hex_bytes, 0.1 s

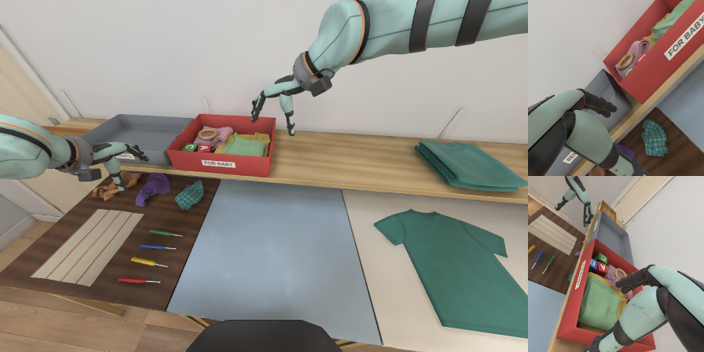R 19 192 379, -9 99 5, -86 -10 51, 81, tips 12 -11 103, 18 88 105, 3 90 106. L -326 296 329, 2 98 18, -11 18 -98, 81, tips 13 11 103, 18 -87 105, 4 -89 105. Base. Head 0 40. Camera 698, 0 68 73, 100 0 0

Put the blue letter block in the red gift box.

82A775816800800800000800800800800800800800800800800800800800800800000800800800800800800800800800800800800800800
